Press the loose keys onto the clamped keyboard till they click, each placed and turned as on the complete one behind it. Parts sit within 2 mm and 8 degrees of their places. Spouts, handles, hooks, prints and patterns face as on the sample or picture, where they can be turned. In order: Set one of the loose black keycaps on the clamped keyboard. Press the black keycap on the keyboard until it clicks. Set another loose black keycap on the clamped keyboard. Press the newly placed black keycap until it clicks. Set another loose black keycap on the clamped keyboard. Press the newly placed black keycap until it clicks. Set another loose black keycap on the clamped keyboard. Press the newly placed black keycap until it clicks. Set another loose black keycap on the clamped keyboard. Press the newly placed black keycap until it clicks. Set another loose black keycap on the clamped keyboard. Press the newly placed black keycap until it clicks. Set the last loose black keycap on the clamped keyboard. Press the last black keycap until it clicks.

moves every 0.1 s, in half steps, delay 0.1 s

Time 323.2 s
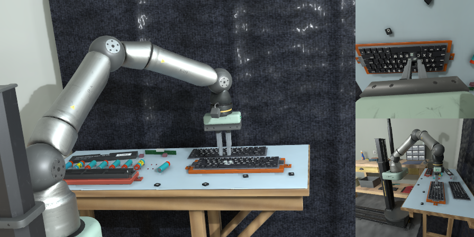C513 R525625650500600500402500521014e448534615

hold
hold
hold
R500512500
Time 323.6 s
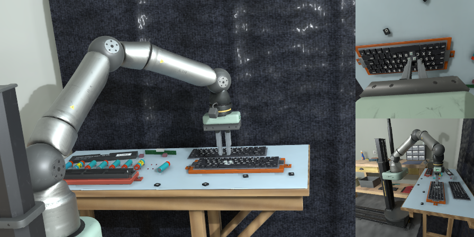C513 R525625650500600500403500524014e447534615

R500522500
R502524500
R502522500
R500516500
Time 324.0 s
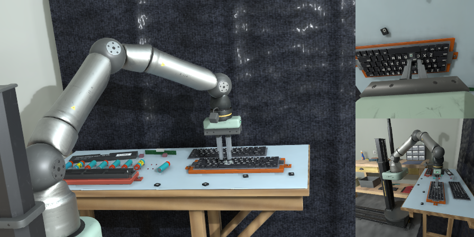C513 R525629650500600500403500524014e448535616

R498510500
hold
R500502500500500500506
hold
